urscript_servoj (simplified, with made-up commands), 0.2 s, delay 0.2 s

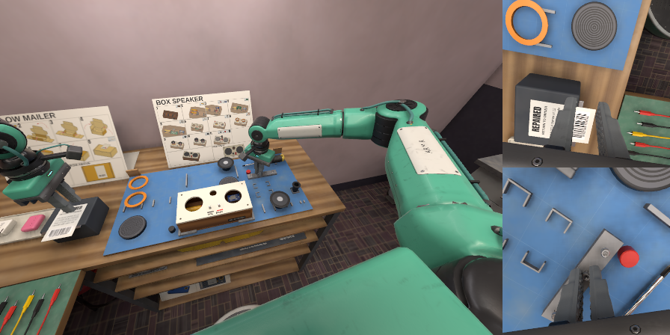R joints 92 40 -107 93 91 -74 -78, 623 -223 37, 0 0 -100, 76 64 0, 8. L joints 93 63 -85 110 -86 96 -48, 538 342 181, -1 0 -100, -100 8 1, 22. Torso joints 579. Base. Camera 133 -25 574, 68 -23 -70, -32 -95 0
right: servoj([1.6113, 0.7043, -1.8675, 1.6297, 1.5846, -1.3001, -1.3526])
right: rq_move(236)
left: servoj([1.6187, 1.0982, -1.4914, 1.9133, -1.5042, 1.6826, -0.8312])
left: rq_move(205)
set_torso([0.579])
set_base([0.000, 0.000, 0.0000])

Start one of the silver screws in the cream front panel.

right: servoj([1.6237, 0.7073, -1.8584, 1.6363, 1.5934, -1.3168, -1.3513])
right: rq_move(254)
set_base([0.000, 0.000, 0.0003])
